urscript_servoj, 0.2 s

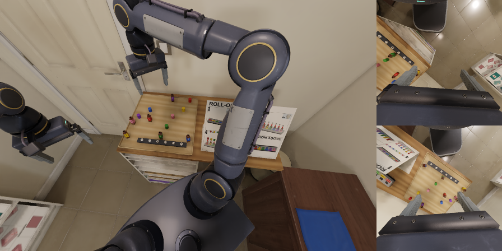R joints -14 17 10 76 -21 96 26, 443 -172 405, 0 0 -100, 6 100 0, 92. L joints -16 13 4 95 -20 80 25, 413 167 324, 0 0 -100, 0 100 0, 110. Torso joints 587. Base. Head -35 55. Camera 31 -42 739, 47 -33 -82, -58 -82 0
servoj([-0.2366, 0.2939, 0.1674, 1.3226, -0.3691, 1.6676, 0.4526]) # right
rq_move(43) # right
servoj([-0.2744, 0.2262, 0.0692, 1.6611, -0.3505, 1.3892, 0.4301]) # left
rq_move(0) # left
set_torso([0.587])
set_base([0.000, 0.000, 0.0000])
set_head([-0.6146, 0.9615])

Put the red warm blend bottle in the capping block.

servoj([-0.2359, 0.4295, 0.1430, 1.1753, -0.3838, 1.6693, 0.4978]) # right
rq_move(135) # right
set_base([0.000, 0.000, -0.0001])
